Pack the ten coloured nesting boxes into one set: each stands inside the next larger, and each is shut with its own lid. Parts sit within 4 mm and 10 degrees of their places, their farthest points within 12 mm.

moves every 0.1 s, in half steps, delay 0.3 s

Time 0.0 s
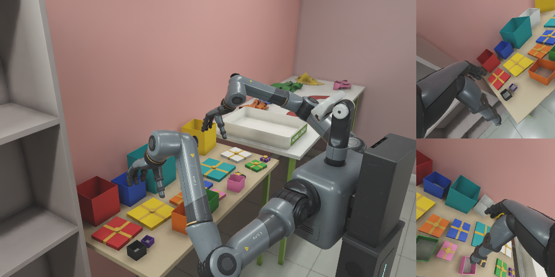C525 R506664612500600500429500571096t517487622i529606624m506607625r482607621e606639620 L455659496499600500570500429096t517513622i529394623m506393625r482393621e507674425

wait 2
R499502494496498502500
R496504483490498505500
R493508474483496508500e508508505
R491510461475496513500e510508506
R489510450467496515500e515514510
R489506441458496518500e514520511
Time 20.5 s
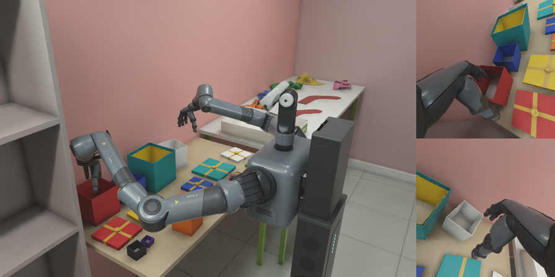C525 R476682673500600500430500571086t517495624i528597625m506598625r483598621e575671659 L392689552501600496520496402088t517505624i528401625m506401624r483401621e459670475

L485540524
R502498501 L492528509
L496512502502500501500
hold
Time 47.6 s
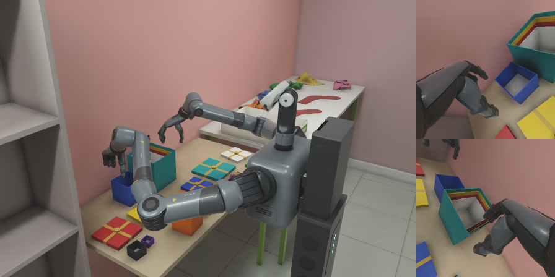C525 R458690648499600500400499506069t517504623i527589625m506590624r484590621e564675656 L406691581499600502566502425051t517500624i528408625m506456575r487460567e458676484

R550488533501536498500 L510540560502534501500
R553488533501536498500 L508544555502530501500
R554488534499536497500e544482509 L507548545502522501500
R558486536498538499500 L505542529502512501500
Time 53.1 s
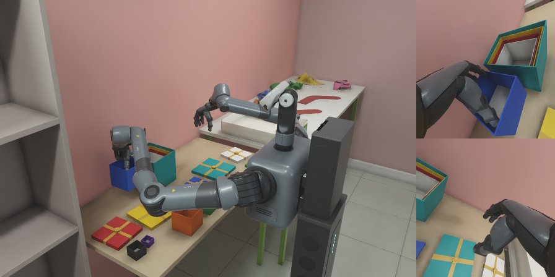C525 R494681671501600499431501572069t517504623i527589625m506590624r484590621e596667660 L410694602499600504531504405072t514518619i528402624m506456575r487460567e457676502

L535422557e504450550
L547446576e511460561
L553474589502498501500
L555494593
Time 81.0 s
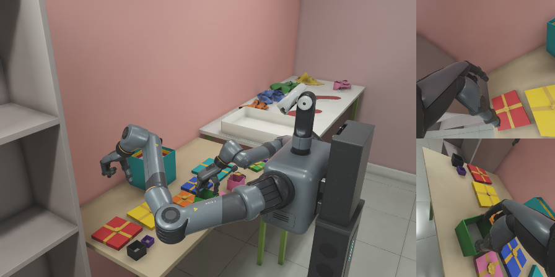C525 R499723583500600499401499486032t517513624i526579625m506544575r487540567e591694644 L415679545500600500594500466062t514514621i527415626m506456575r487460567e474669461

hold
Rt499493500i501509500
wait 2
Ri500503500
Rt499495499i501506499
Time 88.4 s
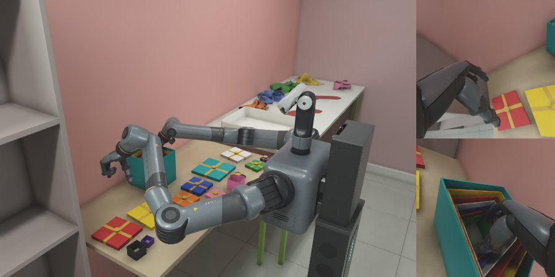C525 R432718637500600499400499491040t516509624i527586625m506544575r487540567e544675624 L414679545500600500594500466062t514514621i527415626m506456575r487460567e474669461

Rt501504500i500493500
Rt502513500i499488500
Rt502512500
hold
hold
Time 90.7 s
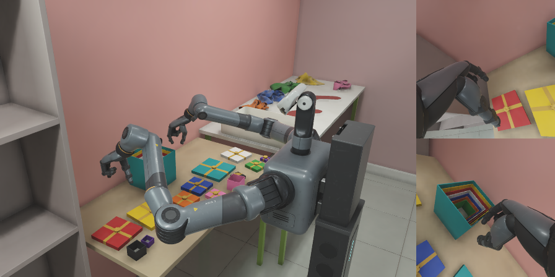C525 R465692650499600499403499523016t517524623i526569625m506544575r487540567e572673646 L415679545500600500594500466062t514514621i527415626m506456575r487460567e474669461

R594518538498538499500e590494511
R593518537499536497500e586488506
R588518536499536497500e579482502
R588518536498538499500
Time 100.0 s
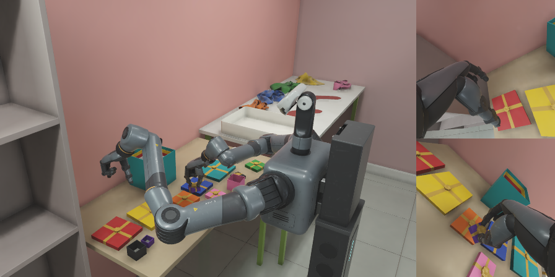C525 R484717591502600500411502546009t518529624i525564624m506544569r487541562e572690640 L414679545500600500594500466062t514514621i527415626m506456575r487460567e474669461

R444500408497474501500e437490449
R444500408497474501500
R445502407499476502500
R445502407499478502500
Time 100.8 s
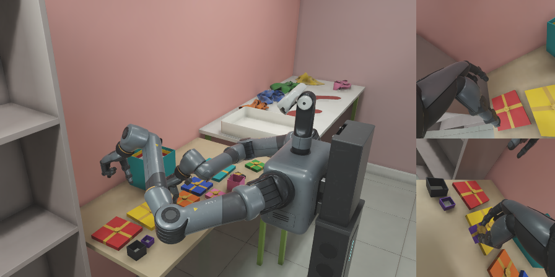C525 R459717551503600501400502509009t517529623i525564624m506544569r487541562e544686618 L414679545500600500594500466062t514514621i527415626m506456575r487460567e474669461

R456518423499490502500
R465524436e480482438
R477528457e487478461
R487526480e492480483
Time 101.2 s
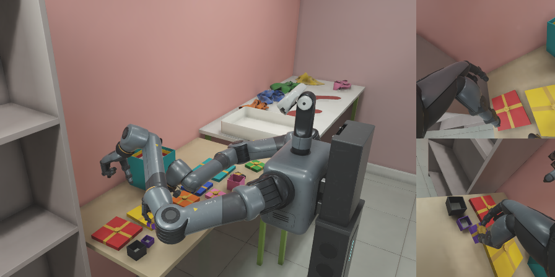C525 R448720532503600501400503497009t517529623i525564624m506544569r487541562e534682601 L414679545500600500594500466062t514514621i527415626m506456575r487460567e474669461

R493516496e498490496
hold
R500500500
R500500500
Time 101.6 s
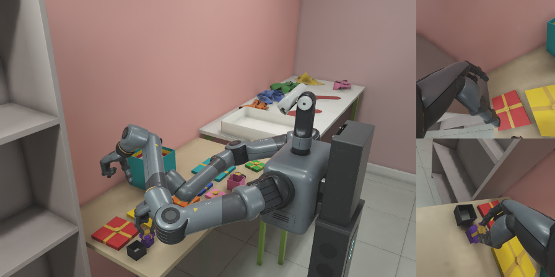C525 R443725524503600501400503496009t517529623i525564624m506544569r487541562e530678591 L414679545500600500594500466062t514514621i527415626m506456575r487460567e474669461

R500500500500498500500
R501504503499494502500
R501508503499492502500e500490514
R502510501e498486511
R500510500e498488503
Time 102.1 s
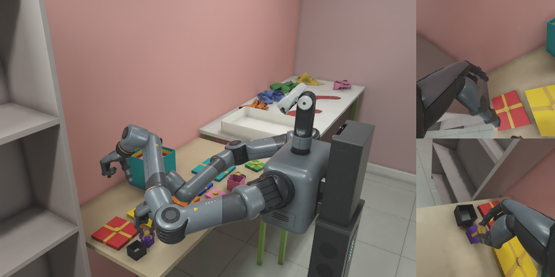C525 R443726524502600500400502496009t517529623i525564624m506544569r487541562e530677591 L414679545500600500594500466062t514514621i527415626m506456575r487460567e474669461

R501516498e501492503
R500518500e501490503
R502518501e497494498
R502516501e498494499
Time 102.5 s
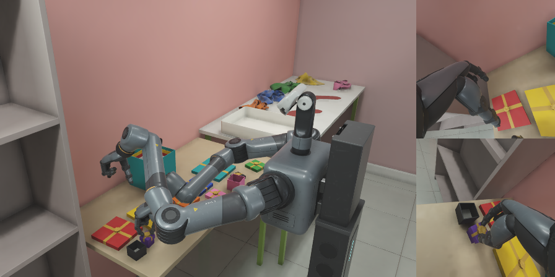C525 R443728524501600500400501492009t517529623i525564624m506544569r487541562e530676593 L414679545500600500594500466062t514514621i527415626m506456575r487460567e474669461

R500510500
hold
hold
R500502500t500502500i500499500
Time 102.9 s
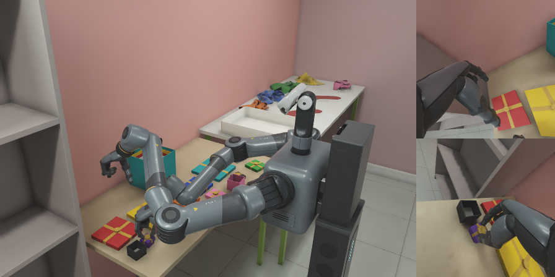C525 R443731524501600500400501493009t517529623i525564624m506544569r487541562e529674593 L415679545500600500594500466062t514514621i527415626m506456575r487460567e474669461

R500500500t500499500i500499500
Ri500501500
R500500500t500498500i500502500
Rt500498500i500503500
hold
Ri500502500
Ri500502500
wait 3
R500498500
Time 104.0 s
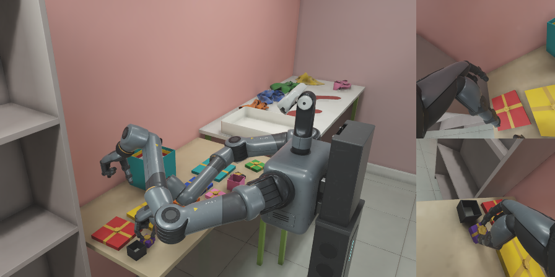C525 R443731524501600500400501493013t517526623i525568624m506544569r487541562e529674593 L414679545500600500594500466062t514514621i527415626m506456575r487460567e474669461

hold
Rt500499500m500500501r500500501
Rt500498500m500500503r500499503
Rm500500504r500499504
Rm500500504
R502498501r500500502 Lt502490502i500500499
R505484508 Lt502484502i499505499
R510466518 L503502499t502482502i499510500
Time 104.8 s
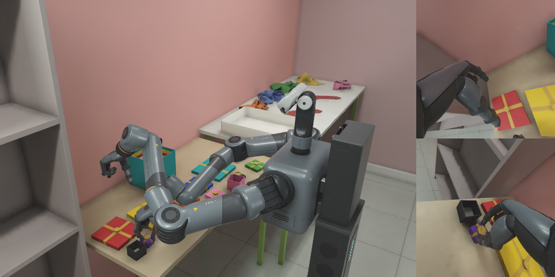C525 R443731524501600500400501493015t517524623i525568624m506544572r487540564e529674593 L414679545500600500594500466062t514514621i527415626m506456575r487460567e474669461

R522454540 L513512491500504500500t501486501i499512500
R536450560500502500500 L525526483500510500500t500487500i499511500
R543452574500506500500e525480584 L540542473500520500500t500489500i499506500
R546456581500510500500e533474587 L548552464500528500500t500491500i500504500
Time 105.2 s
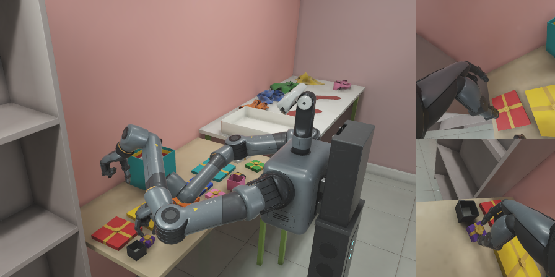C525 R444728526501600500400501493015t517524623i525568624m506544574r487540566e530672595 L415680545500600500594500466045t516500623i527419625m506456575r487460567e474669461

R550460586501514498500 L550554461500534500500t500491500
R551464588501514498500 L548552464500536500500t500491500
R551468588499516497500 L545550469501536498500t500494499i499508498m500500499r500500499
R550472590499518497500 L542550470499536497500t500499500i500499500m500501500r500501500
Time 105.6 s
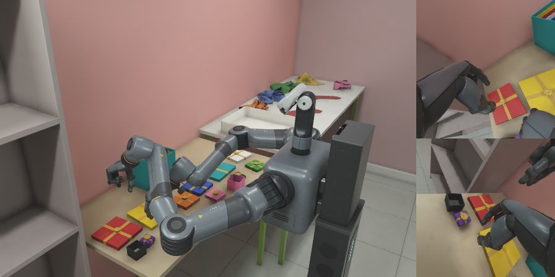C525 R452718541500600500400500497015t517524623i525568624m506544574r487540566e535668613 L422688539499600500589501454026t517486624i526430625m506456575r487460567e480671449

R550472590501520498500e553482562 L540550471498536499500t500498500i500501500m500501500r500501500
R551474588501520498500 L538554469500536500500i500496501m500500501r500500501
R551472588501522498500 L538562469501536498500m500499500r500499500e540506466
R552474591501522498500 L539568472501534498500e535518475
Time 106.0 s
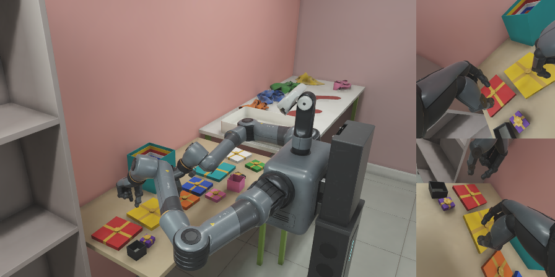C525 R463710559501600499400501508015t517524623i525568624m506544574r487540566e546666628 L432699532499600500573501432016t517478623i525435624m506456575r487460566e490670436

R552474591501524498500 L530570479500528500500
R550474590501524498500 L522566483498522499500
R550474590501524498500e573478538 L514554490498512499500
R550474590500524500500e579476533 L506540494500504500500
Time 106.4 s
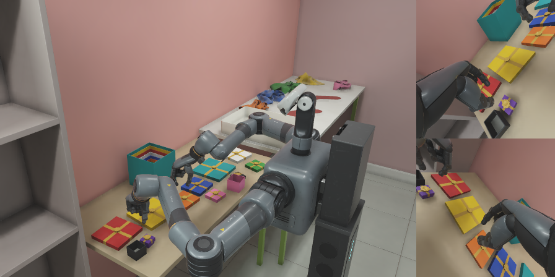C525 R475705578501600500403501524015t517524623i525568624m506544574r487540566e560663640 L440712526499600501552501415016t517476624i525431625m506456575r487460567e499671428

R553474589500524500500e582476528 L501522498
R553474589501522498500e582472520
R551472588501522498500
R549474587500522500500
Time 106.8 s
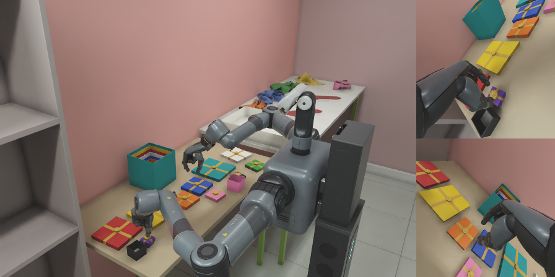C525 R485699597500600500409501541015t517524623i525568624m506544574r487540566e576659649 L443724523499600500543501410016t517476624i526431625m506456575r487459567e502674426

R549474587500522500500
R550474590501520498500
R550472590501520498500
R551474588501518498500
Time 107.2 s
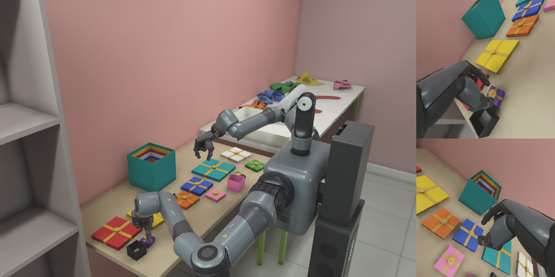C525 R497693616500600499417501555015t517524623i525568624m506544574r487540566e595654652 L442725523499600501543501410016t517476624i526431625m506456575r487459567e502675426

R549474587500516500500e578462480
R549474585500514500500e567462476
R543476574500512500500
R536482563501508498500
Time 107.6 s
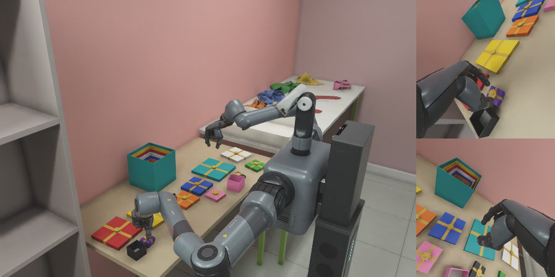C525 R508688635501600499425501567015t517524623i525568624m506544574r487540566e612648650 L443725523499600500543501410016t517476624i526431625m506456575r487459567e502675426

R527486547501506498500 L500500500
R518490532500504500500
R508494517
hold
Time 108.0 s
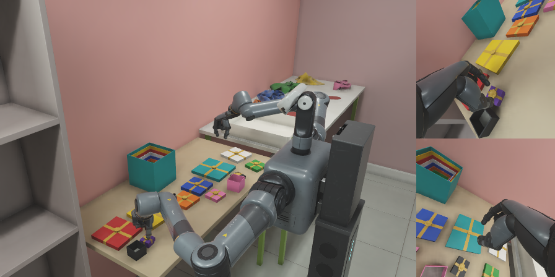C525 R517683651501600499432501573015t517524623i525568624m506544574r487540566e625641645 L443725523499600500543501410016t517476624i526431625m506456575r487459567e502675426

hold
hold
hold
L500506500
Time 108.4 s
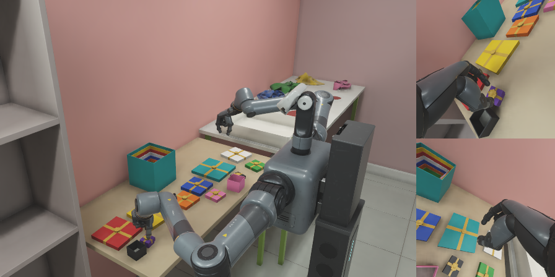C525 R520681655501600499433501574015t517524623i525568624m506544574r487540566e628640644 L443724523499600500543501410016t517476624i526431625m506456575r487459567e502675426

L497512501
L497514501
L499514502500502500500
L502516501
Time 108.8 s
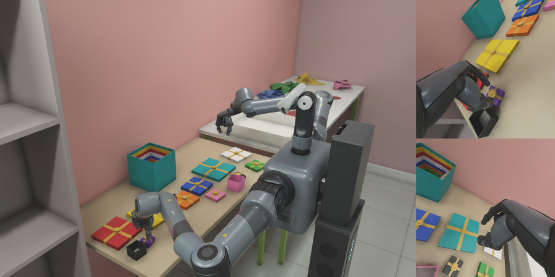C525 R520681655501600499433501574015t517524623i525568624m506544574r487540566e628640644 L443725523499600500543500410016t517476624i526431625m506456575r487459567e502675426

L502514501
L500508500
hold
hold
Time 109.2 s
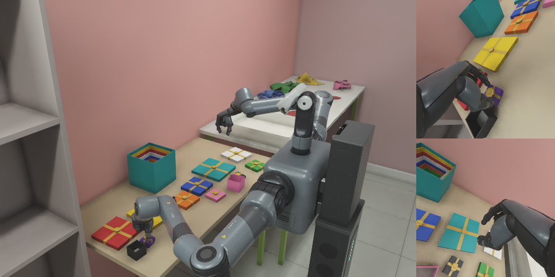C525 R519681655501600499433501574015t517524623i525568624m506544574r487540566e628640644 L442729523500600500543500409016t517476624i526431625m506456575r487459567e502676427

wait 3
L498502499
hold
hold
Lt500497500i500503500
Lt500495500i500505500
Li500505500
Lt500495500i499506500
Lt500501500i499506500
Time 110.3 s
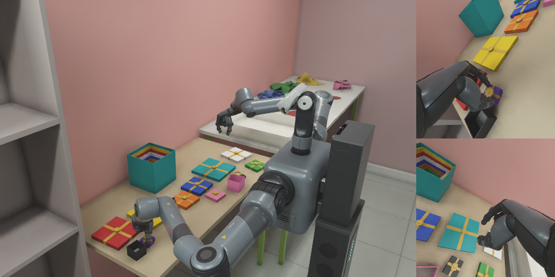C525 R520681655501600499433501574015t517524623i525568624m506544574r487540566e628640644 L442729524499600500543501409016t517476624i525431625m506456575r487459567e502677427

Li500504500
Lt501495499i500505498m500500499r500500499
L501502498i500503498m500500497r500500497
Lt501492499i500504499
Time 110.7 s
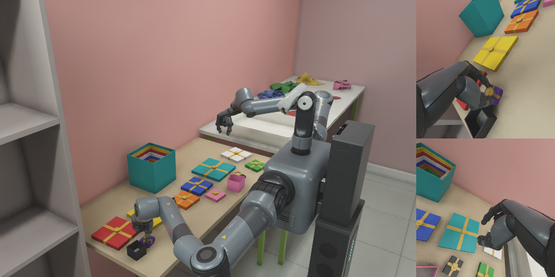C525 R520681655501600499433501574015t517524623i525568624m506544574r487540566e628640644 L442729523499600500543501410010t517473624i525436626m506456575r487459567e502677427

Lm500500497r500500497
Lt500495499m500500497r500500497
hold
hold
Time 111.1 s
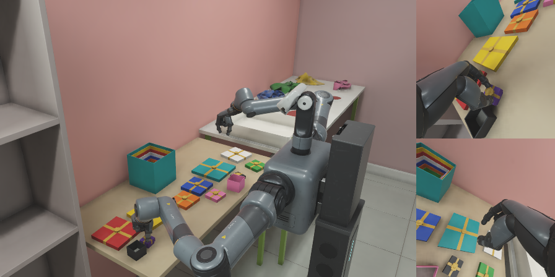C525 R520681655501600499433501574015t517524623i525568624m506544574r487540566e628640644 L442729523500600500543500410009t517472624i525437625m506456572r487459564e502677427

L500496500
L500488500
L499474502
L499468502
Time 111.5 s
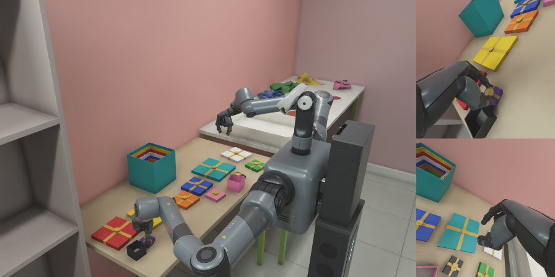C525 R520681655501600499433501574015t517524623i525568624m506544574r487540566e628640644 L442729523500600500543501410009t516472624i525438625m506456570r487459561e502677427

L500478500
hold
hold
L500500500
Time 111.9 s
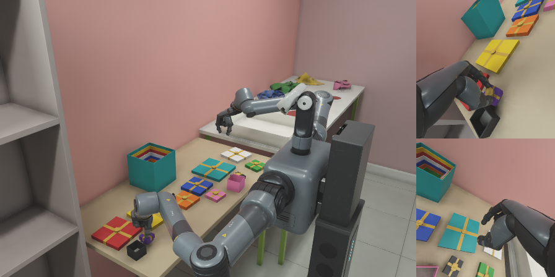C525 R520681655501600499433501574015t517524623i525568624m506544574r487540566e628640644 L442724523499600500543501410009t516472624i525437626m506456570r487459561e502675427

L500496500
L500478500
L497460493500502500500
L487448475501510498500t502495499m500500499
L477448457502518497500
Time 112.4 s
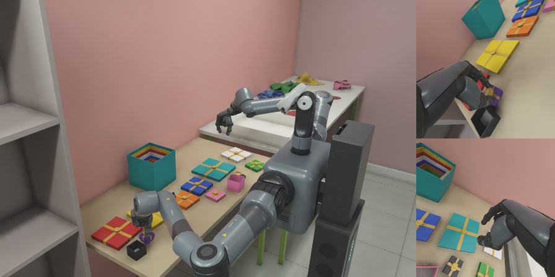C525 R519681655501600499433501574015t517524623i525568624m506544574r487540566e628640644 L442724523500600500543500410009t516472624i525437626m506456570r487459561e502674426

L471472444501516498500
L471500441501510498500
L478520456
L489526476
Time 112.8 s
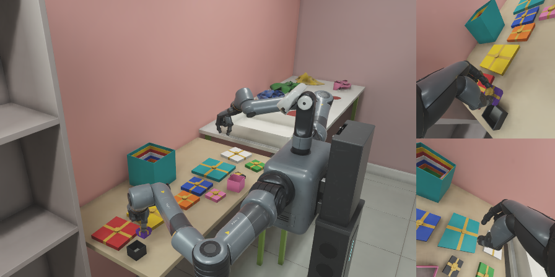C525 R520681655501600499433501574015t517524623i525568624m506544574r487540566e628640644 L440714519500600501536501407009t516472624i525437626m506456569r487459561e502671425

L495518492499500502500
hold
hold
hold
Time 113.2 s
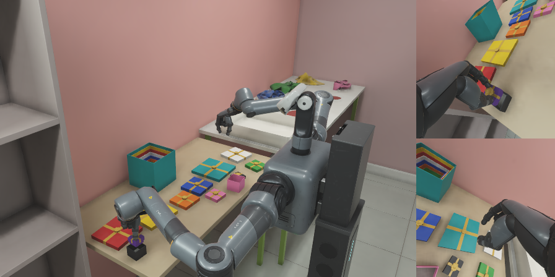C525 R519681655501600499433501574015t517524623i525568624m506544574r487540566e628640644 L435716509501600502532501405009t517472624i525437626m506456569r487459561e505674424

L500506500500504500500
L499510502500506500500
L499512502500504500500
L500512500
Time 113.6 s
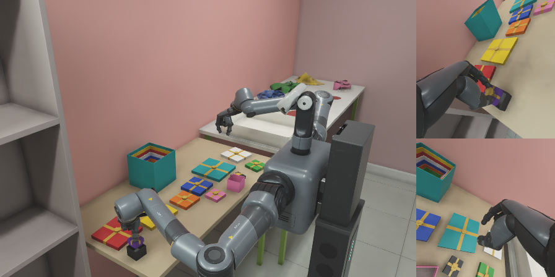C525 R520681655501600499433501574015t517524623i525568624m506544574r487540566e628640644 L435717509500600501531501405009t517472624i525437626m506456569r487459561e505674424

L503518499
L503522499
L500520500
L498514499
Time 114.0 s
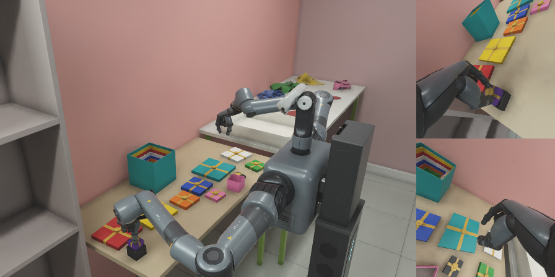C525 R519681655501600499433501574015t517524623i525568624m506544574r487540566e628640644 L434720510500600501529501404009t517472624i525437626m506456569r487459561e504675425

L500508500
hold
hold
hold
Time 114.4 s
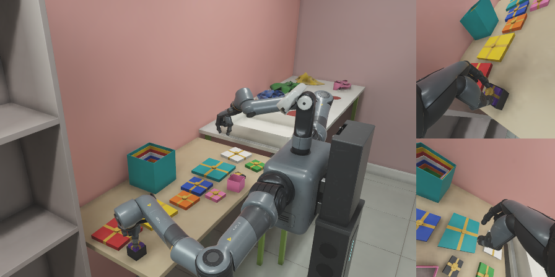C525 R519681655501600499433501574015t517524623i525568624m506544574r487540566e628640644 L434724509501600501529501404009t517472624i525437626m506456569r487459561e505677425

hold
L499500502497500501500
L500506500
L500510500
L500516500
L500516500
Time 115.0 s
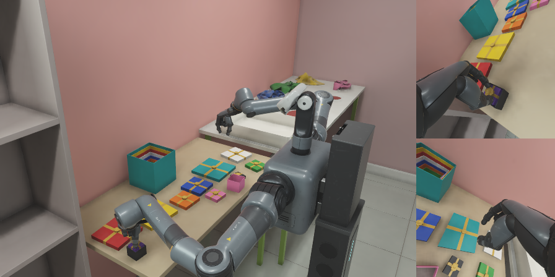C525 R519681655501600499433501574015t517524623i525568624m506544574r487540566e628640644 L434724510500600500529500404009t517472624i525437626m506456569r487459561e504676425

L500510500
hold
hold
Lt501496499
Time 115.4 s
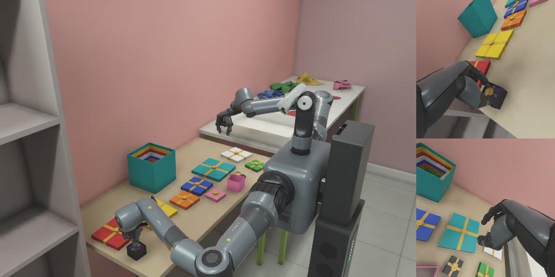C525 R519681655501600499433501574015t517524623i525568624m506544574r487540566e628640644 L434727510500600500529500404009t517472624i525437626m506456569r487459561e504677425

Lt500499500i500501500
Lt500501500i500499500
Lt500501500i500499500
Lt500502500i500498500
Lt500502500i500498500
hold
